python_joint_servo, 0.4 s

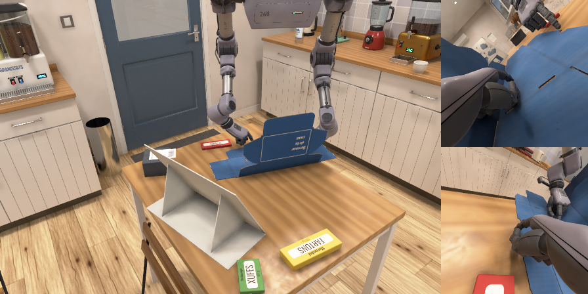R joints -42 -1 97 40 -66 -101, 7 -161 8, -17 -1 -99, 11 99 -2, 0, tips 32 78 95, 26 110 121, 5 40 64, -11 37 59, -27 36 55. L joints -30 -1 84 70 -50 -120, 157 91 -11, 23 -23 -95, -32 90 -30, 0, tips 33 -77 95, 27 -115 119, 5 -40 64, -11 -38 59, -27 -36 55. Torso joints 689. Base. Camera 1379 -161 810, -86 -6 -51, -5 100 -4
right.servo_j([-0.735, -0.015, 1.693, 0.692, -1.156, -1.766])
right.gripper.move(0.000)
right.move_thumb(0.032, 0.078, 0.095)
right.move_index(0.026, 0.110, 0.121)
right.move_middle(0.005, 0.040, 0.064)
right.move_ring(-0.011, 0.037, 0.059)
right.move_little(-0.027, 0.036, 0.055)
left.servo_j([-0.523, -0.021, 1.466, 1.225, -0.866, -2.087])
left.gripper.move(0.000)
left.move_thumb(0.033, -0.077, 0.095)
left.move_index(0.027, -0.115, 0.119)
left.move_middle(0.005, -0.040, 0.064)
left.move_ring(-0.011, -0.038, 0.059)
left.move_little(-0.027, -0.036, 0.055)
torso.move(0.689)
base.move(0.000, 0.000, 0.000)

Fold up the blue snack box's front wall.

right.servo_j([-0.743, 0.004, 1.693, 0.783, -1.089, -1.859])
right.move_thumb(0.033, 0.078, 0.095)
right.move_index(0.026, 0.109, 0.122)
left.servo_j([-0.519, -0.042, 1.459, 1.157, -0.840, -2.067])
left.move_thumb(0.033, -0.078, 0.094)
left.move_index(0.025, -0.094, 0.125)
left.move_little(-0.027, -0.036, 0.054)
torso.move(0.688)
